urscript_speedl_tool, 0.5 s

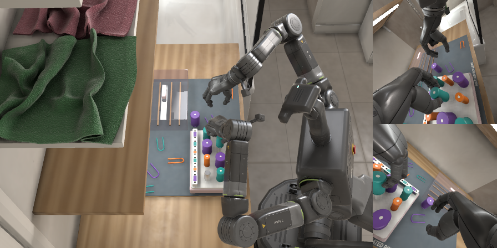R 80 1334 980, 0 100 0, -100 0 -1, 38, tips 15 20 125, 24 73 126, 6 73 126, -10 40 66, -21 39 60. L 83 1326 820, -2 100 0, 49 1 -87, 20, tips 15 -28 124, 24 -63 125, 6 -64 125, -10 -43 56, -22 -41 51. Base. Camera 2328, -3 83 55, 100 3 0

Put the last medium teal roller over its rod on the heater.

speedl(in_tool([0.013, 0.093, 0.049, 0.01, 0.00, 1.49]), a=5) # right
rq_move(135) # right
set_thumb([0.001, -0.005, 0.000]) # right
set_index([0.000, 0.006, 0.000]) # right
set_middle([0.000, 0.005, 0.000]) # right
set_ring([0.000, 0.000, 0.000]) # right
set_little([0.000, 0.000, 0.000]) # right
speedl(in_tool([0.001, 0.003, 0.083, 0.00, 0.00, 0.00]), a=5) # left
rq_move(240) # left
set_thumb([-0.001, 0.003, 0.000]) # left
set_index([0.000, -0.002, 0.000]) # left
set_middle([0.000, -0.003, 0.000]) # left
set_ring([0.000, 0.000, 0.000]) # left
set_little([0.000, 0.000, 0.000]) # left
set_base([0.000, 0.000, 0.000])
